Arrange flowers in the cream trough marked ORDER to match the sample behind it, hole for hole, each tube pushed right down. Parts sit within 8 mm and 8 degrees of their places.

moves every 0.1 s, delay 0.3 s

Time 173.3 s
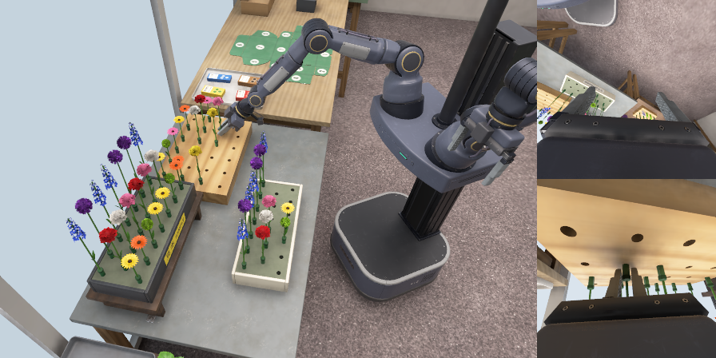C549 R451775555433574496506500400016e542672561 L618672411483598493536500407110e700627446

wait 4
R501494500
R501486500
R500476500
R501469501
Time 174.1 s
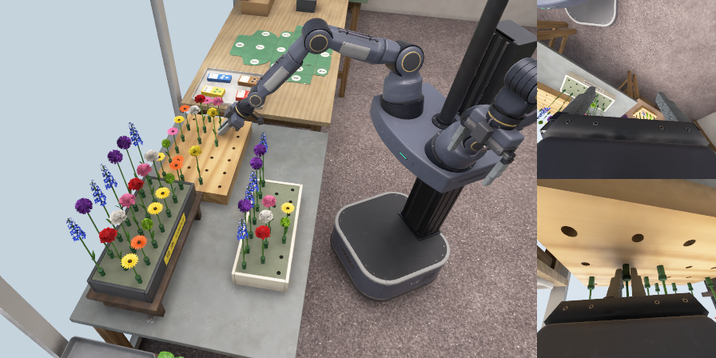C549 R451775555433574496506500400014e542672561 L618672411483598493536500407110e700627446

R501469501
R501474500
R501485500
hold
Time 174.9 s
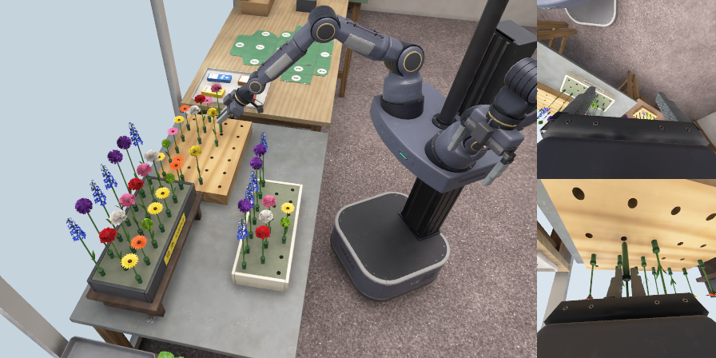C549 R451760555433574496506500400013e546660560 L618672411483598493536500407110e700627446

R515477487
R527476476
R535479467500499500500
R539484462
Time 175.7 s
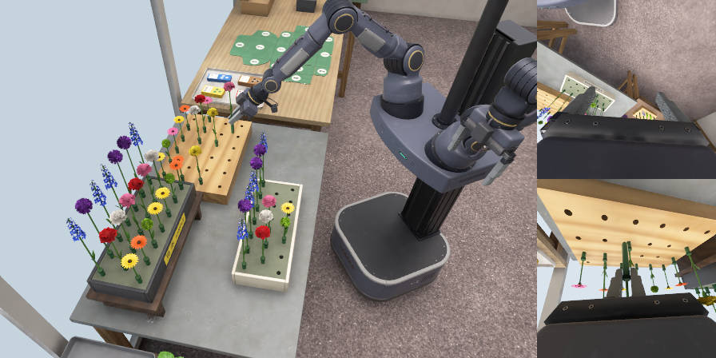C549 R467748540433574495507500400013e556647549 L618672411483598493536500407110e700627446

R541493457500496500500
R540495457500496500500
R539496456500495500500
R537497456500495500500
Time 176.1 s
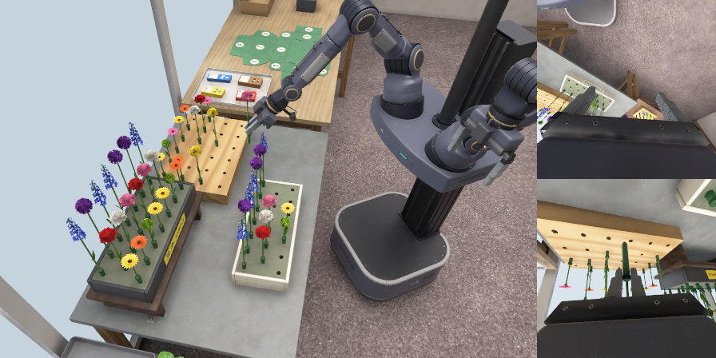C549 R483745522433574492512500401013e567639536 L618672411483598493536500407110e699627446

R535498454500494500500
R532500452500494500500
R527502448500493500500
R521505446500493500500
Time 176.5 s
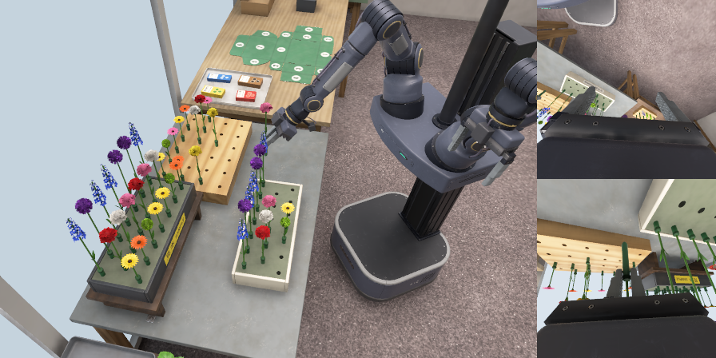C549 R498743504434574488518500402013e581637522 L618672411483598493536500407110e699627446

R509509447500494500500
R501514445500494500500
R493520451500495500500
R489524460500496500500
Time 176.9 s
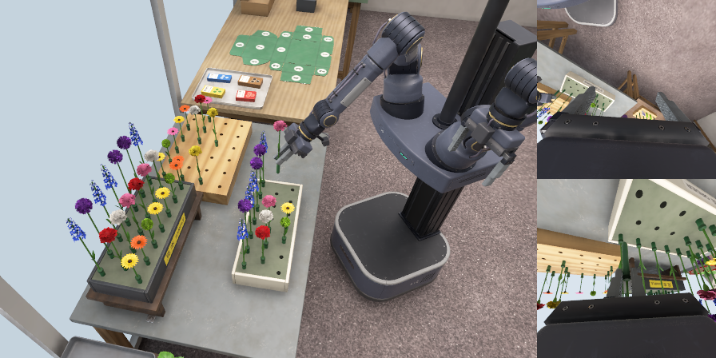C549 R508745482435574482528500404013e594641509 L618672411483598493536500407110e699626446

R491522476
R495517489499499500500
R498508498
hold
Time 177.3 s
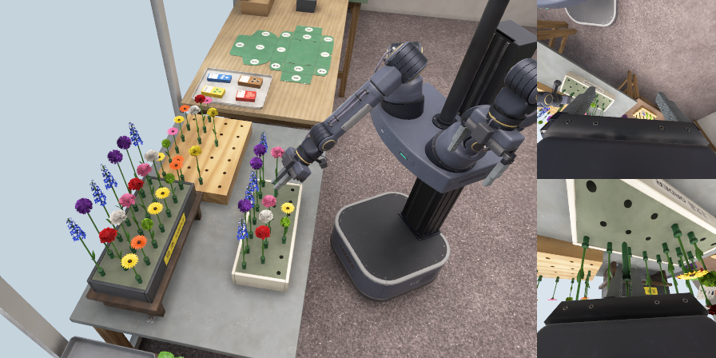C549 R505754463437574478533501406013e597656497 L618672411483598493536500407110e699627446

R501499501
hold
hold
hold
hold
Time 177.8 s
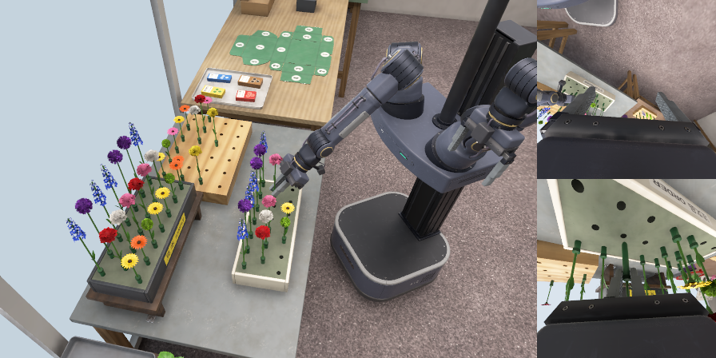C549 R504757461437574477534500406013e595660495 L618672411483598493536500407110e700627446

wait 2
R501502502
R501506503500500499500
R500514503
R500520502
R501525501
R501526500
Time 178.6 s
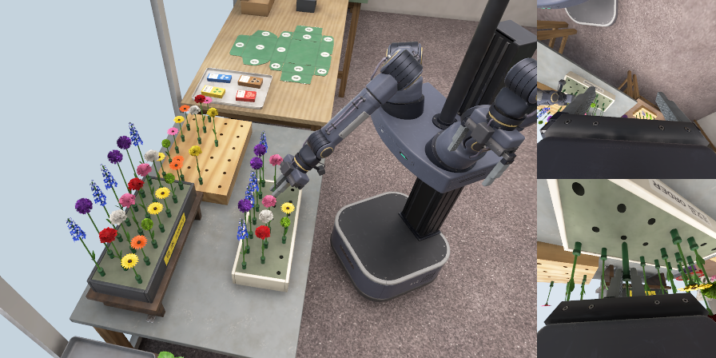C549 R504759462437575478534500406013e594661495 L618672411483598493536500407110e699627446

R500524501
R501520501
R501512501
R500506502500499500512
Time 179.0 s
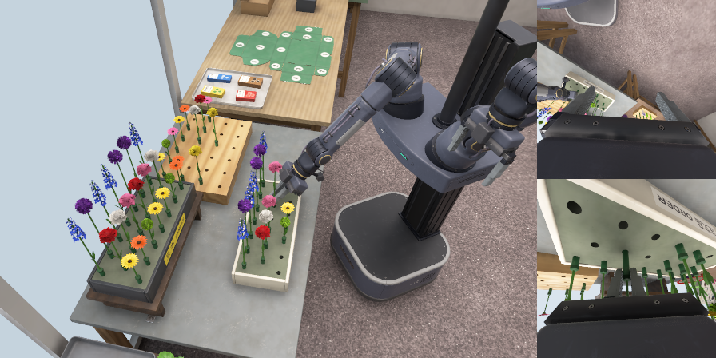C549 R504768462437575478534500406013e591667493 L618672411483598493536500407110e699627446

hold
R501501501500500500500
R501500501
R501500501
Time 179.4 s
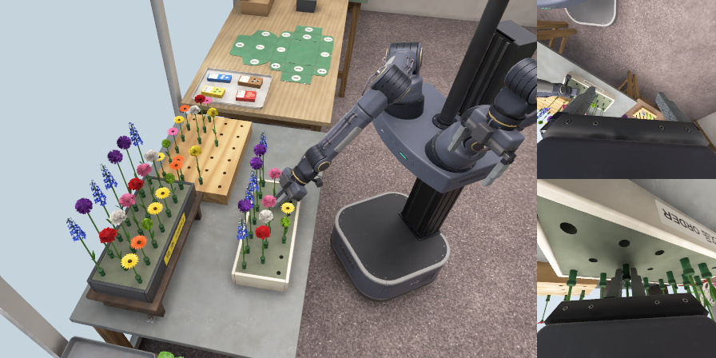C549 R504774462437575477534500406013e589671493 L618672411483598493536500407110e700627446

hold
hold
hold
R505494502
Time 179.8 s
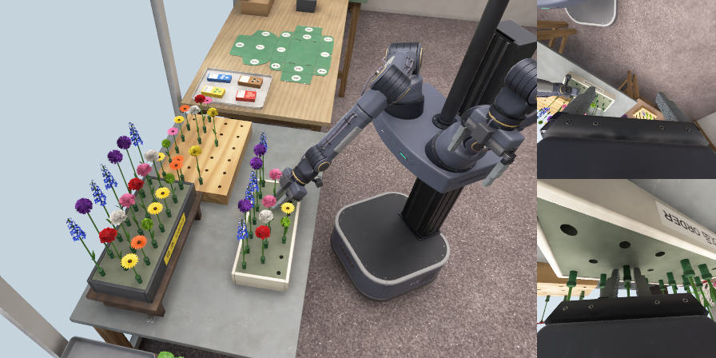C549 R504774462438575477534500406025e589671493 L618672411483598493536500407110e699627446

R510487505
R519476508
R525469512
R524467517
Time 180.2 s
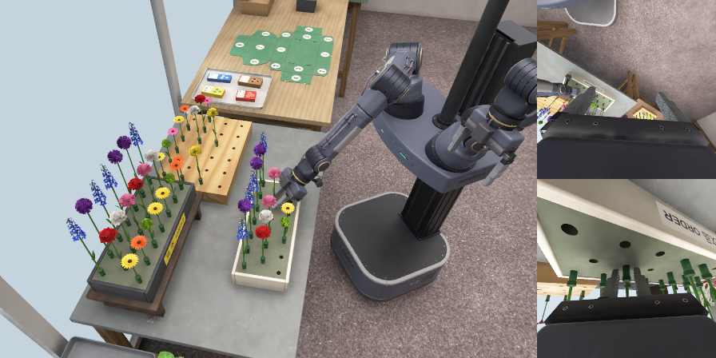C549 R505774462438575477534500406025e589671493 L618672411483598493536500407110e699627446

R515471525500501499500
R500477538e484465529
R488483547501502499500e469468538
R480486552501502499500e463474542
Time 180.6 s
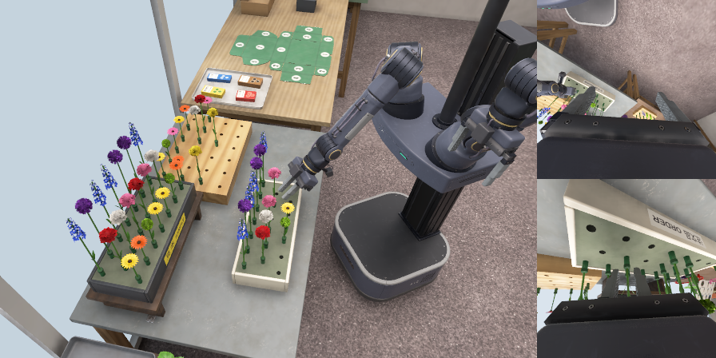C549 R513763466437575477534500406025e595657496 L618672411483598493536500407110e700627446

R477487551501502499500e466480542
R474488550500502499500e468484542
R472489549500503499500e470488542
R468488548500503500500e472491543
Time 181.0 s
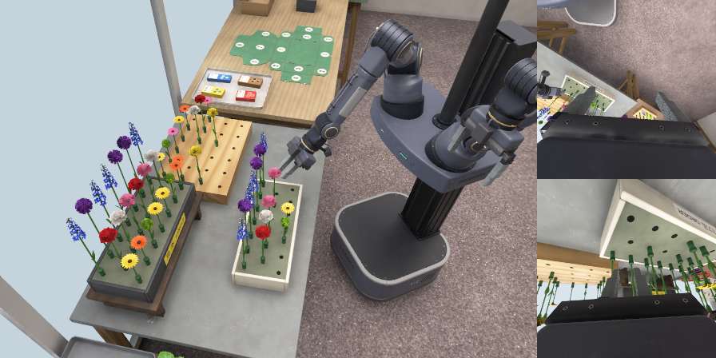C549 R510755483438576479532500405025e585644511 L618672411483598493536500407110e699627446

R466488547499502501500e474494543
R466489545499502501500e477497540
R465489544499502501500e480499539
R464488543500503502500e482501539
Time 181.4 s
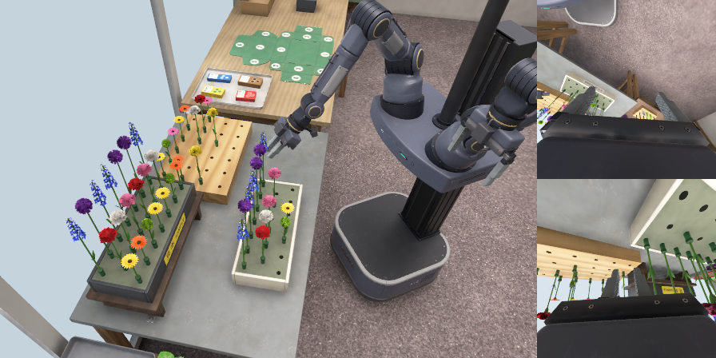C549 R499750503438576481529500404025e573639529 L618672411482598493536500407110e699627446

R463488543500503502500e483503539
R464488542499502502500e485504536
R462488543499502502500e486507535
R463488542500502502500
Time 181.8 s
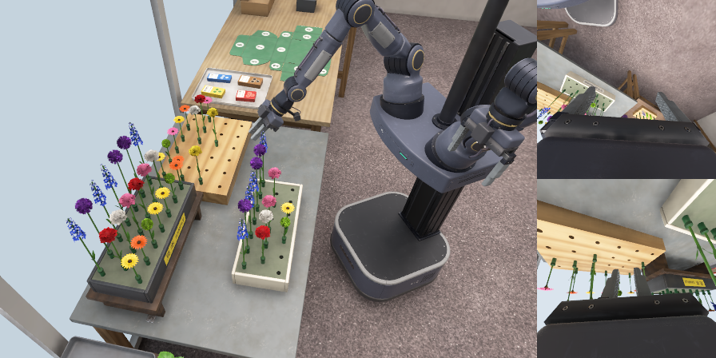C549 R484746521436575483526500403025e565638545 L618672411483598493536500407110e700627446

R462487542500503502500
R463488541500502502500
R462489539499502502500e487515527
R461492538499502502500e486519522
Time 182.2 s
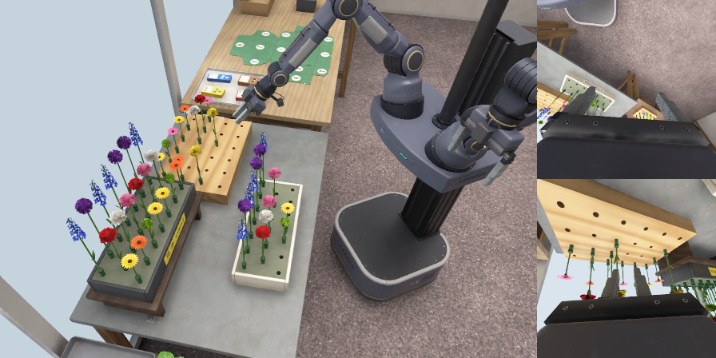C549 R469741539434573484523500403025e559640560 L618672411483598493536500407110e700627446

R465495531499501502500e486521517
R474500521500501501500e488520511
R482503510500501501500
R492503503
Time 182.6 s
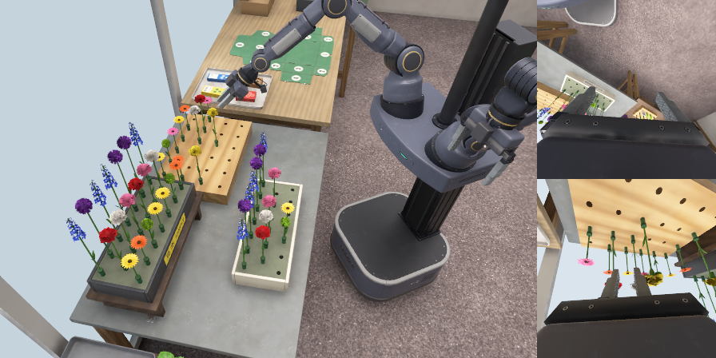C549 R452737555432572486520500402025e554646571 L618672412482598493536500407110e700626446

R498501500
hold
hold
hold
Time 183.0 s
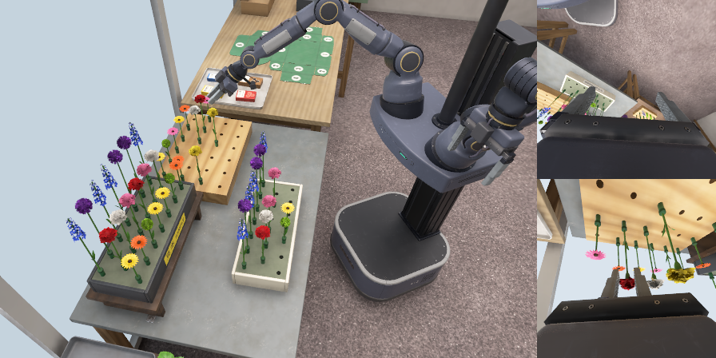C549 R444738561431571487519500402025e550653575 L618672412483598493536500407110e700627446

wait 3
R501499499
hold
R501499500
hold
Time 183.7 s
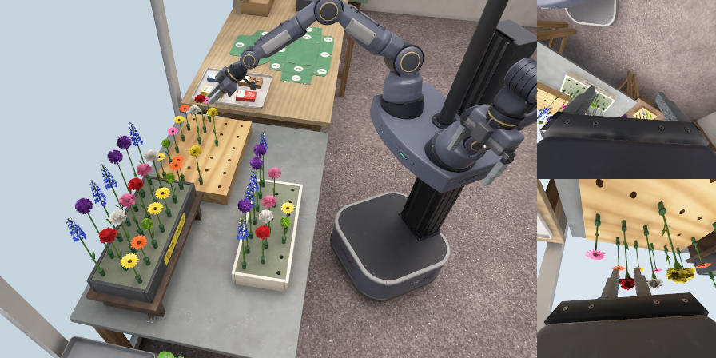C549 R444738561431571487519500402025e550653574 L618672412483598493536500407110e700627446

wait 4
R494507499
R486515498
R480522496
R479521496
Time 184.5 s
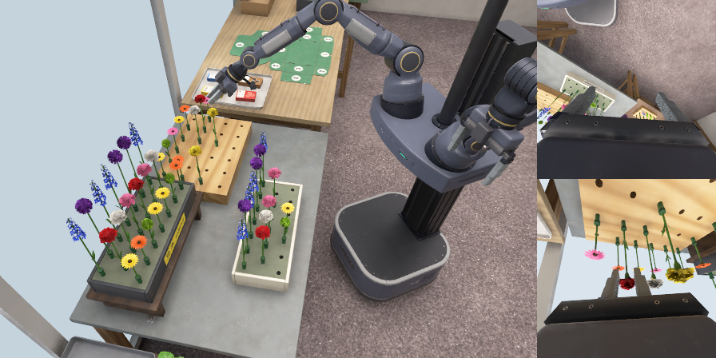C549 R444738560431571487519500402025e550653574 L618672412483598493536500407110e700627446

R485515498
R492508499
hold
R500500500
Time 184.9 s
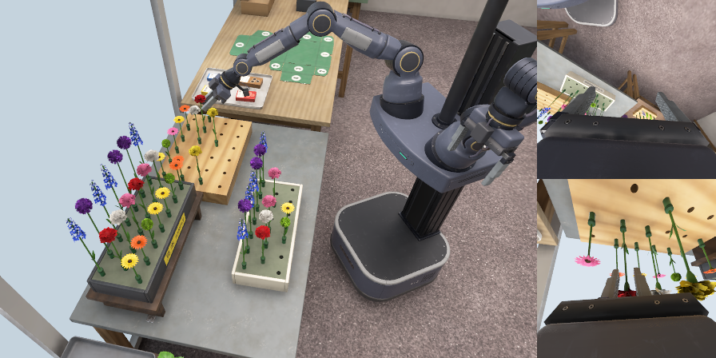C549 R437746559431571487519500402025e544664572 L618672411483598493536500407110e700627446

hold
R501499500500500500481
R501499500
hold
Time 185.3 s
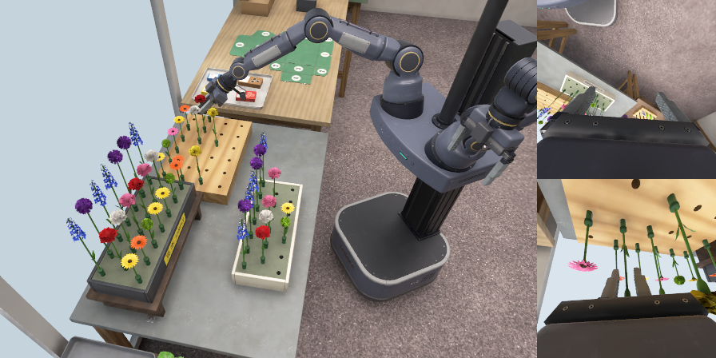C549 R434748559431571487519500402025e543667571 L618672412483598493536500407110e700627446

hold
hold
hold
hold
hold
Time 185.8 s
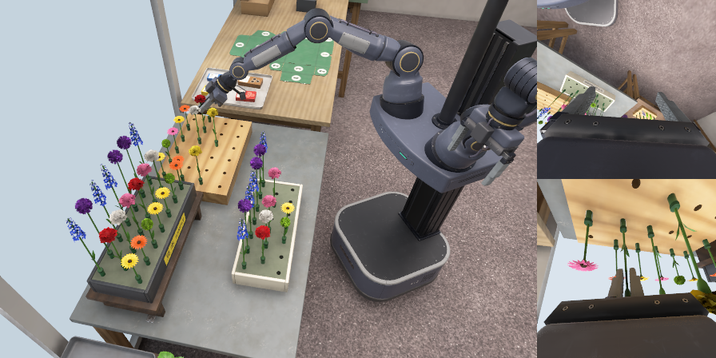C549 R434748559431571487519500402004e543668571 L618672412483598493536500407110e700627446

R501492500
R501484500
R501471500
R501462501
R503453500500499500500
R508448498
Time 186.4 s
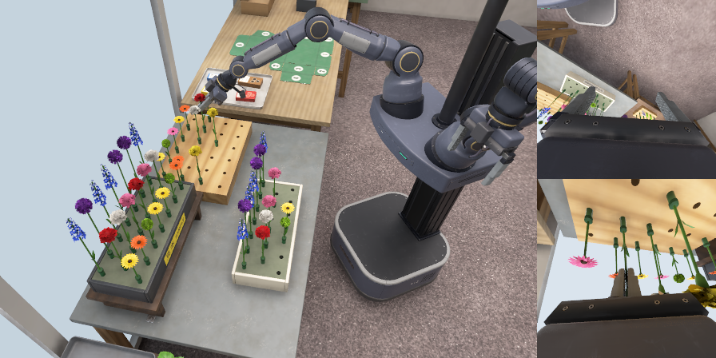C549 R434746559431571487519500402004e543666571 L618672412483598493536500407110e700627446

R517447494500497500500
R527448489500495500500
R533453485500493500500
R535455483500493500500
